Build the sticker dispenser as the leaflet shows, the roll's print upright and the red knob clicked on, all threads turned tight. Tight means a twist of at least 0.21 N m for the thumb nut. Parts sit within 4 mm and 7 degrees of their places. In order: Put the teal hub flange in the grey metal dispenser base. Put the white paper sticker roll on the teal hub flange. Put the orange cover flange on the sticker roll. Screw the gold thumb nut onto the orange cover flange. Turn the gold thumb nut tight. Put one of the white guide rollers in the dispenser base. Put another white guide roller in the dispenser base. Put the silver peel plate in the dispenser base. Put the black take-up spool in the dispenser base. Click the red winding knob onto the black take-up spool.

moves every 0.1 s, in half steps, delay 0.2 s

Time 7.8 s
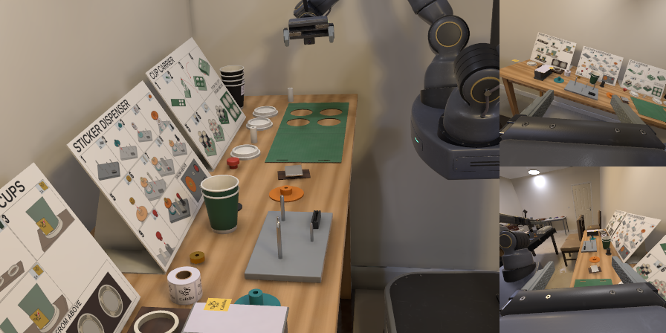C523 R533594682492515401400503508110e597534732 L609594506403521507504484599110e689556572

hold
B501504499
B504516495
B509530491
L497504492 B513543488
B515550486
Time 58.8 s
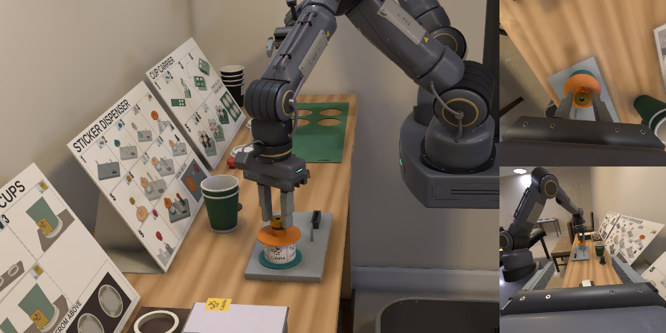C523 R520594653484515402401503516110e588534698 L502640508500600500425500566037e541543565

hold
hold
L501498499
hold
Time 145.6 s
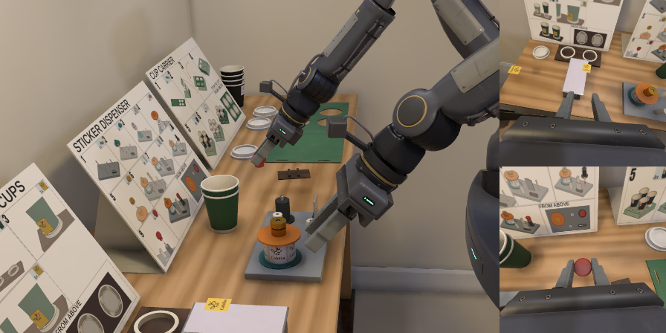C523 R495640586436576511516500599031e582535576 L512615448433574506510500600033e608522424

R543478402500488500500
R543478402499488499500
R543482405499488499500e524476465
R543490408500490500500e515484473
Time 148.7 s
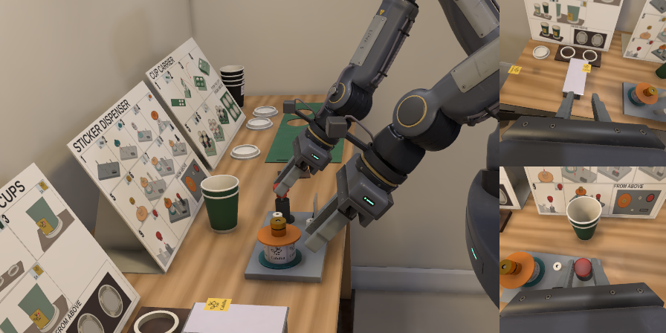C523 R503641546436577501501500600031e582532566 L512615448433574506510500600033e608522424

hold
hold
hold
R500506500
R500514500499500501500
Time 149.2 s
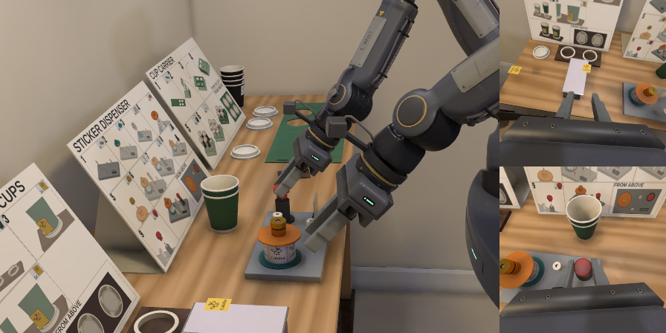C523 R503641546436577501501500600031e582532566 L512615448433574506510500600033e608522424

R501518501
R501522501
R501530501
R501536501
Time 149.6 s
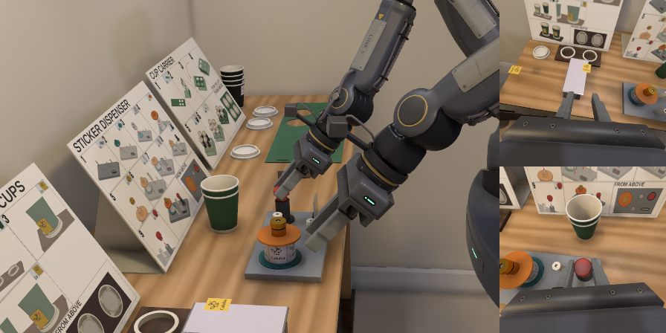C523 R503642546434575500501500600031e580534569 L512615448433574506510500600033e608522424

R501536501
hold
hold
R501524501
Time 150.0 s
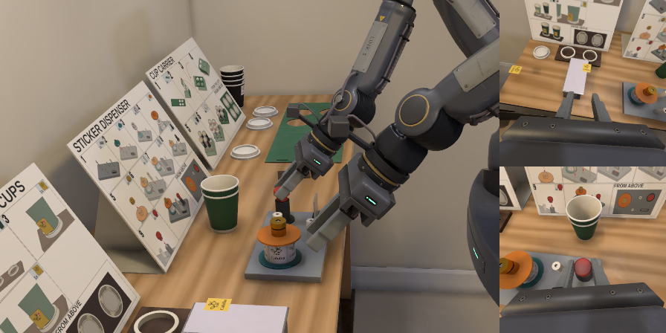C523 R503642546433574501501500600031e580535570 L513615448433574506510500600033e608522424

R501514501
R501506501
R501498501
hold
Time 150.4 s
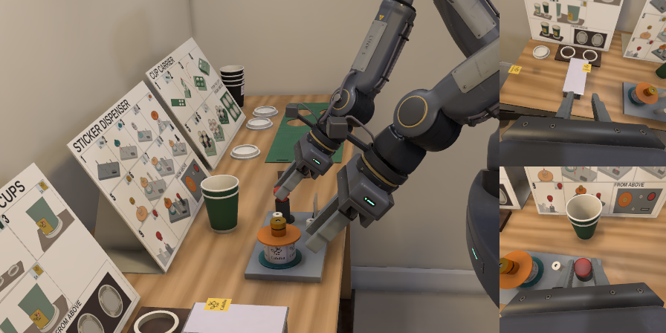C523 R503642546435576500501500600031e581534568 L512615448433574506510500600033e608522424

R501496501
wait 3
R501498501
R501498501500500500516
hold
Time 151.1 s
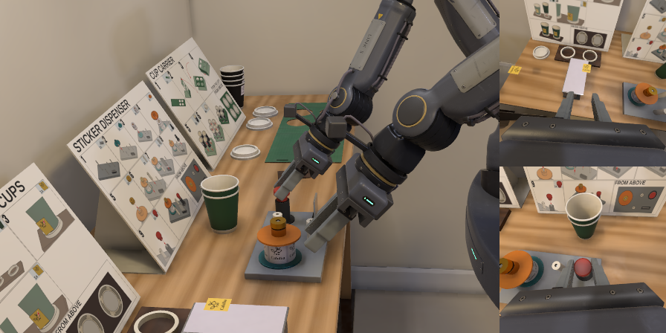C523 R503642546436577500501500600031e581533567 L512615448433574506510500600033e608522424

hold
R503500500
hold
hold
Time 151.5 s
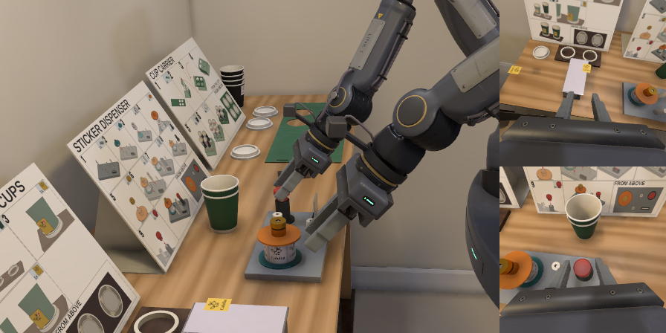C523 R503642546436577500501500600047e581533567 L512615448433574506510500600033e608522424

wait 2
R516482501
R530462501500500500503
R540446500
R545438500500500500507e575456476
R550430501e588460491
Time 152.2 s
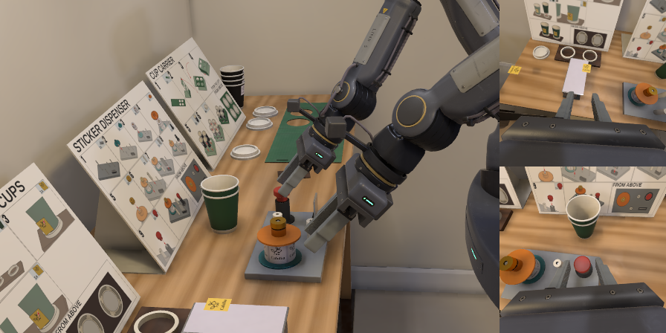C523 R508635546436577500501500600047e589528566 L512615448433574506510500600033e608522424

R552422501500500500505e595470526
R554424503
R551428503
R541442501
